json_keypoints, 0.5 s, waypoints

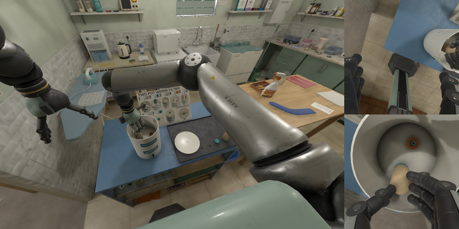R 563 69 1101, 0 -1 -100, -78 -63 0, 20, tips 0 -18 144, 23 17 145, 0 19 147, -23 16 146. L 484 261 1291, 0 1 -100, 35 -94 0, 126, tips 0 76 145, 23 -74 147, 0 -74 147, -23 -74 147. Base. Head -16 46. Camera 131 -20 1621, 67 -19 -72, -27 -96 0
{"right": {"points": [562.4, 70.4, 1221.1, 578.4, 81.9, 1101.1, 547.2, 56.8, 1101.2], "thumb": [0.0, -18.3, 143.7], "index": [23.0, 16.7, 145.4], "middle": [0.0, 19.4, 146.6], "ring": [-23.0, 16.3, 145.8]}, "left": {"points": [484.4, 260.7, 1410.6, 510.0, 192.9, 1290.3, 459.0, 329.9, 1291.0], "thumb": [0.0, 75.7, 144.9], "index": [23.0, -74.1, 146.5], "middle": [0.0, -74.1, 146.5], "ring": [-23.0, -74.1, 146.5]}, "base": [0.0, 0.0, 0.000], "head": [-0.276, 0.803]}

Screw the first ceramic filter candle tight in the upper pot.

{"right": {"points": [562.5, 70.4, 1216.7, 575.8, 66.3, 1096.8, 551.4, 72.2, 1096.5], "thumb": [0.0, -16.8, 143.5], "index": [23.0, 16.6, 145.3], "middle": [0.0, 14.5, 145.9], "ring": [-23.0, 16.6, 145.6]}, "left": {"points": [485.4, 259.8, 1410.6, 510.9, 192.1, 1290.2, 460.0, 329.0, 1291.0]}, "base": [0.2, 0.2, 0.000], "head": [-0.265, 0.804]}
